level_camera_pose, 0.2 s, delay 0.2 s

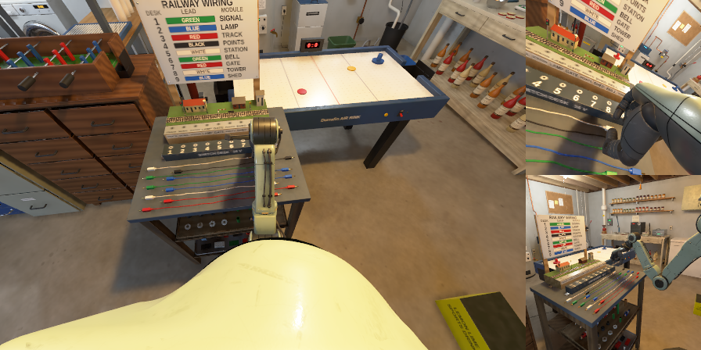R -28 573 532, -11 99 7, 11 -5 99, 10, tips 22 36 129, 24 77 131, 8 53 90, -13 49 80. Base. Camera 668, 0 81 58, 100 0 0
R493643383489599507511495599010t500500500i500500500m500500500r500500500 B500500500

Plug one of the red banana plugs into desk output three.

R502648365513599510500490600010
